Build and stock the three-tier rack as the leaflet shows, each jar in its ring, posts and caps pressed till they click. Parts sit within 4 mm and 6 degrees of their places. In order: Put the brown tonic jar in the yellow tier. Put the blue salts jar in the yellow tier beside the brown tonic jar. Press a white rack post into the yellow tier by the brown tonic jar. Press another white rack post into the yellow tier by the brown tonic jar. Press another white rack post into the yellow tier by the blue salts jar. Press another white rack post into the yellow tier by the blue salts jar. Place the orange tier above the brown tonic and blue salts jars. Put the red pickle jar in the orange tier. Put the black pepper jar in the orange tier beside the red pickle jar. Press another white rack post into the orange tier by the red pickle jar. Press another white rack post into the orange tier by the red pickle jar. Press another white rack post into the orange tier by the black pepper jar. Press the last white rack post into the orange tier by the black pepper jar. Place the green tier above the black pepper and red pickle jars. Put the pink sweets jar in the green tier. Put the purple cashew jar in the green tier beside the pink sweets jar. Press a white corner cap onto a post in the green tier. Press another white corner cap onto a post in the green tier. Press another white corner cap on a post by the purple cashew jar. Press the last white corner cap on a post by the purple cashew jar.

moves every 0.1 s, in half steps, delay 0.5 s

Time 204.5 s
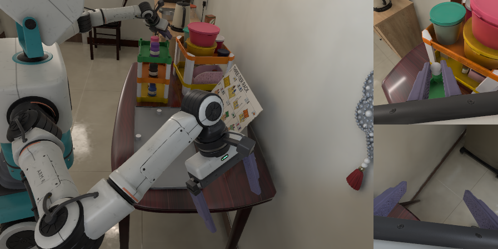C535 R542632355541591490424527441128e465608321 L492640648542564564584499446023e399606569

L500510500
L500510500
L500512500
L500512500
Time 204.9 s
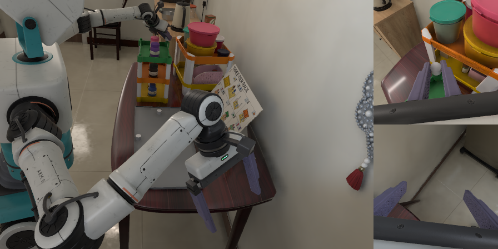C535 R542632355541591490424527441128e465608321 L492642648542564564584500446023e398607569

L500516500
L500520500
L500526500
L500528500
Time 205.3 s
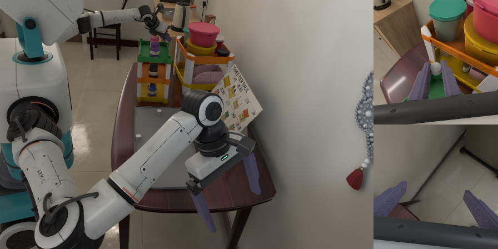C535 R542632355541591490424527441128e465608321 L492644648542564565584499446023e398607569

L500534500
L500538500
L501506502497500503500
hold
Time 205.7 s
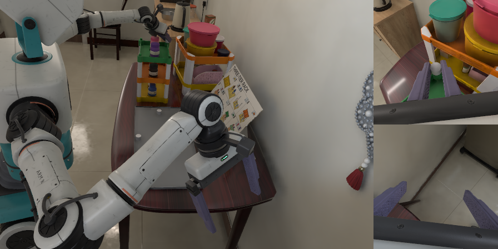C535 R542632355541591490424528441128e465608321 L492644648543563565584499446023e398608569

L501506502496500501500
hold
hold
hold
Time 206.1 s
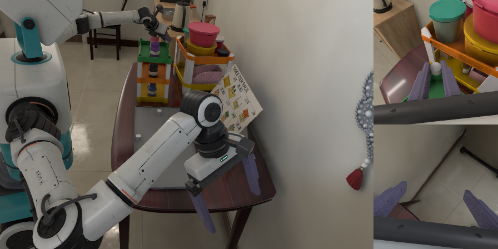C535 R542632355541591490424528441128e465608320 L492644648543562566584500446023e397608569

L499506498496500501515
hold
hold
L499506498
hold
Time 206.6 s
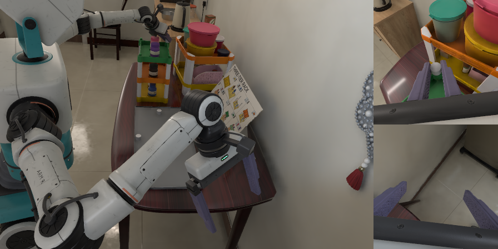C535 R542632355541591490424527441128e465608321 L492644649542563565584499446023e398608569

hold
L500494500
L500482500
L500468496500500500504
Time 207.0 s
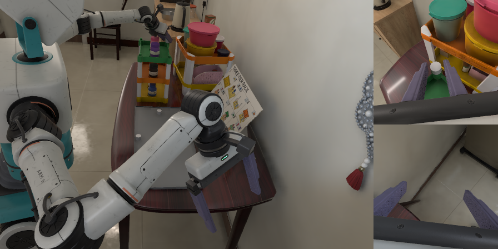C535 R542632356541591489424527441128e465608321 L492645649542564564584499446038e398608569

L502454489
L504450471
L507458438
L509468409497498503500
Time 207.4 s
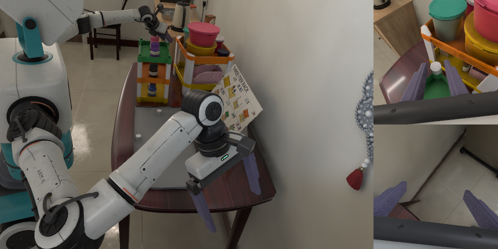C535 R542632356541591489424527441128e465608321 L492643649542564564584499446038e398607569

L511476390491496505500
L510484377488496507500
L507488374486494507500
L503498375486494509500e521474488
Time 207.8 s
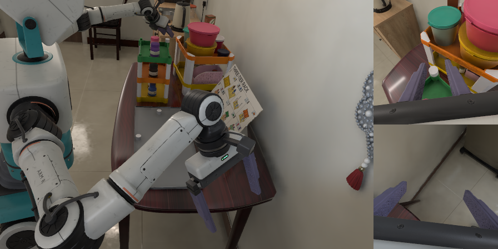C535 R542632356541591489424527441128e465608321 L493633641542564564584499446042e396603569

L501516376484494510500
L497540382483492511500
L495570393483492511500
L491590405483494511500
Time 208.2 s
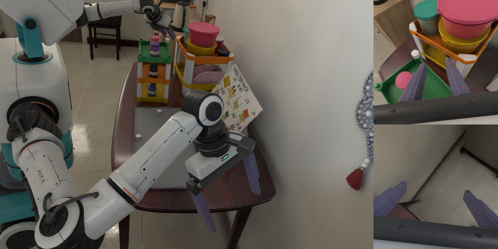C535 R542632355541591489424527441128e465608321 L495629615537570561586499449042e397600568

L489602419484494508500
L491606429486494507500
L491610435488496507500
L492614443489496506500e516532496
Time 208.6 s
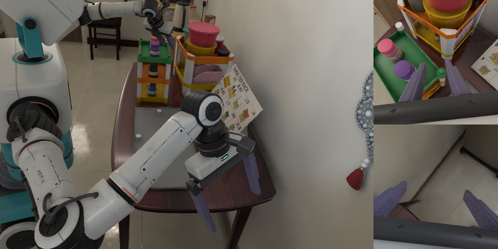C535 R542632355541591489424527441128e465608321 L494637590529579554588499453042e401598566

L493616451
L494610462
L495600476
L498580488
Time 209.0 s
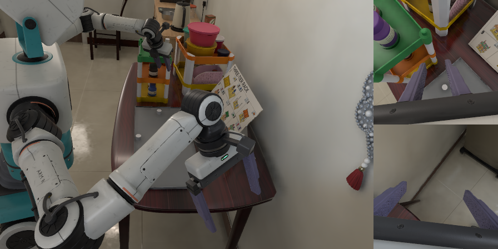C535 R542632355541591490424527441128e465608321 L492660574523585547590500457042e405606566

L499554496
L501530497
L500512500
hold
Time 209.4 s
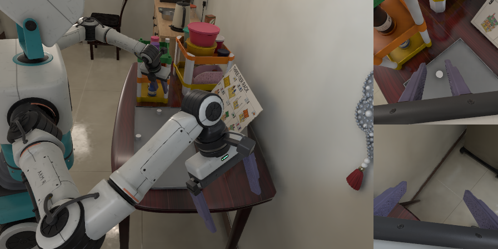C535 R542632355541591490424527441128e465609321 L490684566521587545591500458042e408614565

hold
hold
L502508499
L502522499
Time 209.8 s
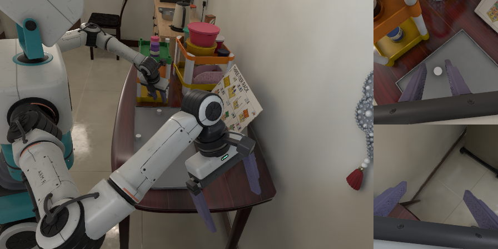C535 R542632356541591490424527441128e465609321 L490692565521587545591500458042e409618565

L503538501
L503550501
L500554500
L500548500499502498500
L500536500
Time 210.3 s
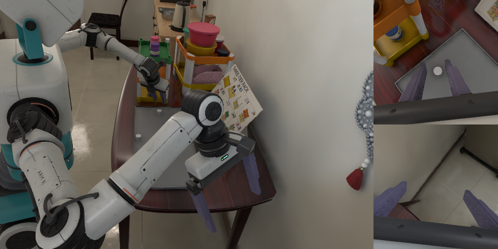C535 R542632355541591490424527441128e465609321 L490694565521587545591500458042e409619564

L500526500500500500470
hold
L500504500
hold
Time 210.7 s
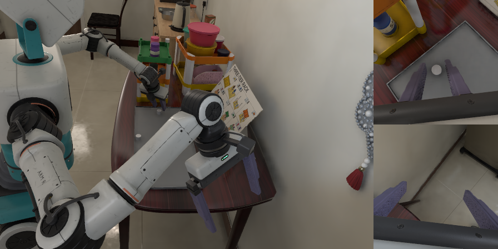C535 R542632355541591490424527441128e465609321 L491705565521587545590500457042e410624563

hold
hold
L500498500
L500486500e502488499
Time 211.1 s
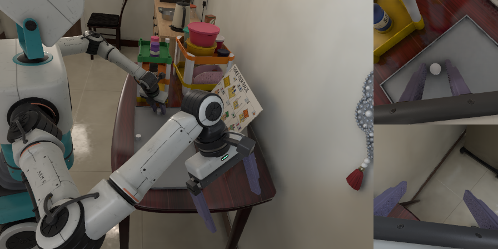C535 R542632355541591490424527441128e465609321 L491708565521587545590500457042e411626563

L500470500e497480503
L500446500e494474507
L498424501e487464511
L496398506
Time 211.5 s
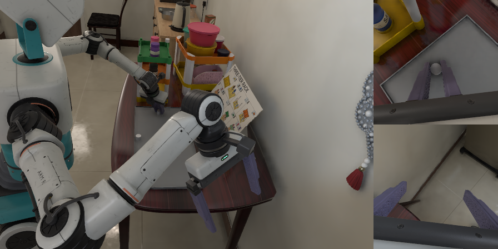C535 R542632355541591490424527441128e465609321 L491708565521587545590500457023e411626563

L493384509
L488380515
L482382521
L476386528
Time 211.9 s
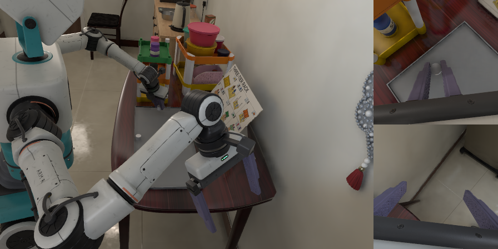C535 R542632355541591489424527441128e465609321 L491697565522587545590499457023e409620564

L471390536e463452509
L462396548
L455404557
L448418568
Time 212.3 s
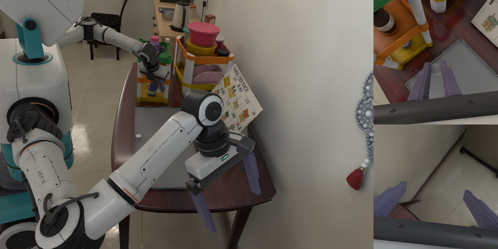C535 R542632355541591490424527441128e465609321 L488671568522587545590500457023e404610567

L443426578
L442436587
L446444592
L452456601
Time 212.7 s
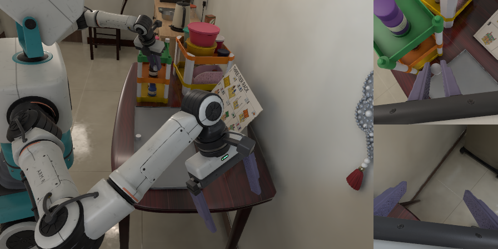C535 R542632355541591490424527441128e465608321 L480648578522587545590500457023e394601569

L456466608
L463480614
L471494617e491498499
L479512618e508500499
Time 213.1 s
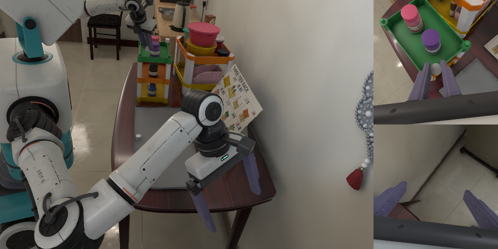C535 R542632355541591490424527441128e465608321 L468634597521587544590500457023e382600571

L484524614e518500498
L490536600e525506497
L495540579
L498538548
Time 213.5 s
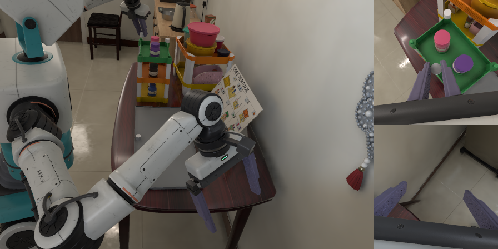C535 R542632355541591490424527441128e465608321 L459629622521587544590499457023e379599572

L501528521
L502516506
hold
hold
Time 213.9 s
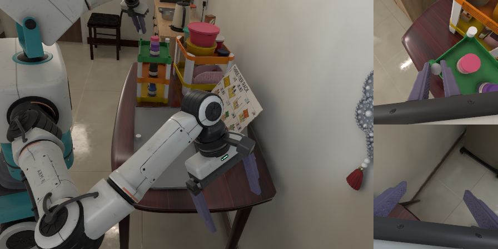C535 R542632355541591489424527441128e465608321 L457636643521587544590500457023e385600571

hold
L500502500
L499506498
L499510498
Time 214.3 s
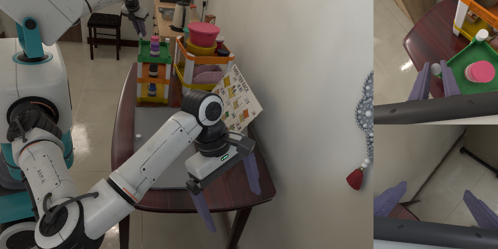C535 R542632355541591490424527441128e465608321 L457640646521587545590500457023e385602571

L499512498
L499512498
L500512500
L500512500
L500510500
L500510500
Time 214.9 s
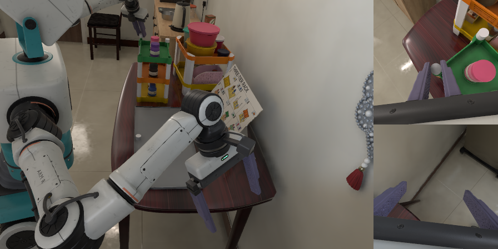C535 R542632355541591490424527441128e465608321 L457641646521587545591500457023e384603572

L500512500
L500514500
L500518500
L500524500
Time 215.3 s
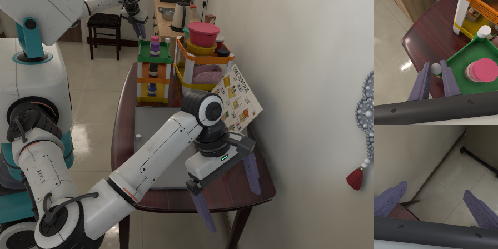C535 R542632356541591490424527441128e465608321 L457644646521587545590500457023e384604572

L500526500
L500532500
L500536500
L501506502496500501500
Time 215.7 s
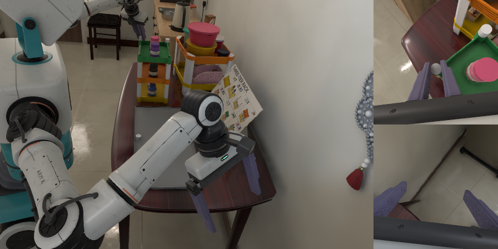C535 R542632355541591490424527441128e465608321 L456645646522586546591500457023e383604572

hold
hold
hold
hold
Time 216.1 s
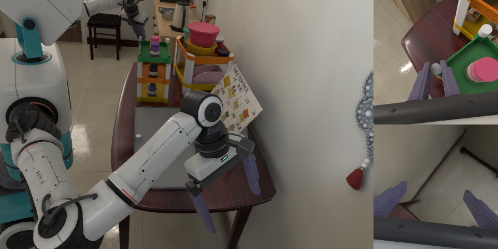C535 R542632355541591490424528441128e465608321 L456645646522585547591499458023e382605572

hold
L501502502500500500500
hold
hold
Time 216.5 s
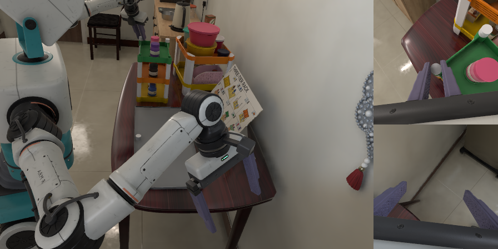C535 R542632355541591490424527441128e465609321 L456645646522586546591499458023e383604572

hold
L500500500
hold
hold
hold
L500500500500500500516
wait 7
L500498500
L500488500498500501500
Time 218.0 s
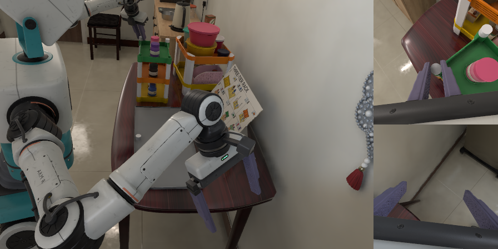C535 R542632355541591490424527441128e465608321 L456645646522586546591499458023e382604572

L500474496498500501504
L504458488
L508444476501502502500
L518440444501508502500
L530444414500512500500
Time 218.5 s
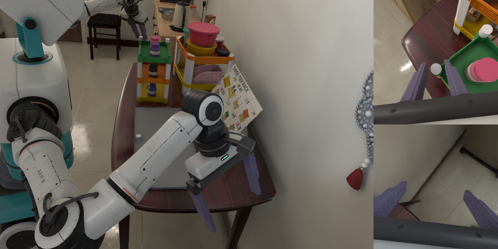C535 R542632356541591489424527441128e465608321 L456644646522586546591500458039e383604572

L539456396500516500500
L546472387498520501500
L553490383498522501500
L557506381498524501500
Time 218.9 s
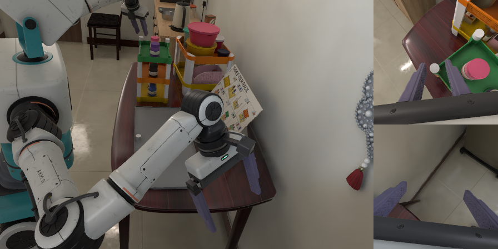C535 R542632356541591489424527441128e465608321 L458634642522587545590500456043e384600571

L557522383498526501500e510498498
L561534386498526501500
L563544392498526501500
L564552396497528499500
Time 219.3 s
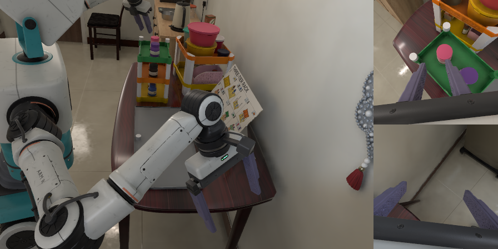C535 R542632355541591489424527441128e465608321 L467626618528586542583500445043e382599571

L561556399497530499500
L560560401500530500500
L562564401500528500500e541510491
L562566403498528501500
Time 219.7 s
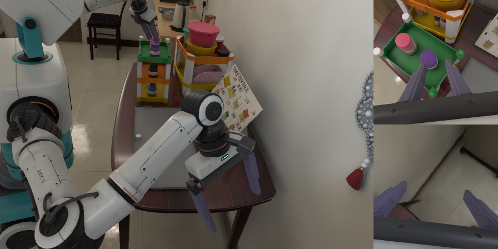C535 R542632355541591489424527441128e465608321 L479631593535586536571501430043e386599571

L561566405497528499500
L560568408499528498500
L561568410500528500500
L562568409500526500500
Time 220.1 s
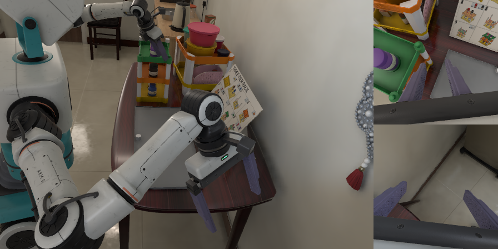C535 R542632356541591489424527441128e465608321 L493643571542586528555501416043e395602569

L562568409499524498500
L562568409499522498500
L561570411499522498500e565530457
L556572415500520500500e561528452
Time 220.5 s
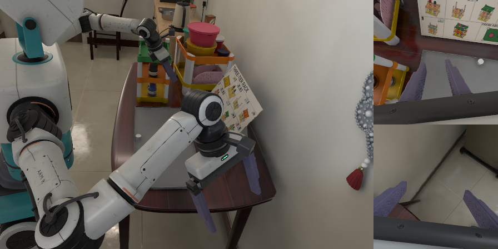C535 R542632356541591489424527441128e465608321 L506658550547587518536500407043e407607565

L547572432499514498500
L536568448499508498500
L521552471499504498500
L509534490
